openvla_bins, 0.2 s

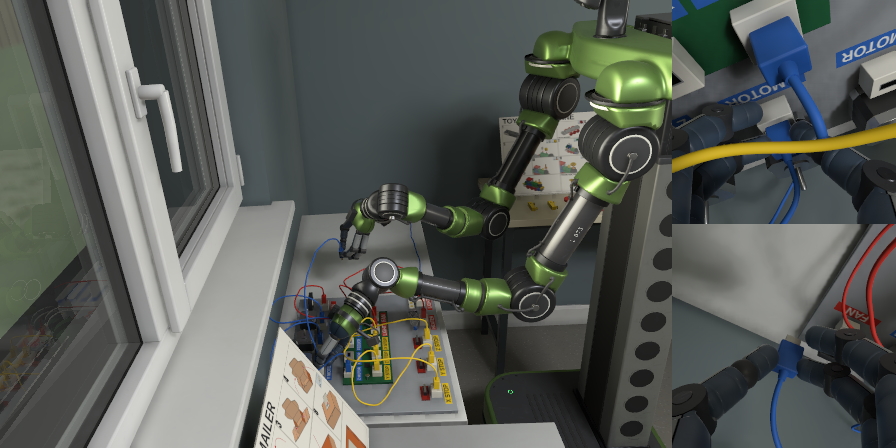R 25 68 1527, -40 76 52, 37 65 -67, 14, tips 0 -12 145, 12 23 147, -12 14 145. L -31 312 1275, -46 83 32, -39 14 -91, 14, tips 0 12 145, 12 -23 147, -12 -14 143. Base. Camera 877, -8 -90 -44

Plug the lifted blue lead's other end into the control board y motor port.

128 128 128 128 128 128 0 128 128 128 128 128 128 128 128 128 128 128 128 128 128 128 0 128 128 128 128 128 128 128 128 128 128 128 128
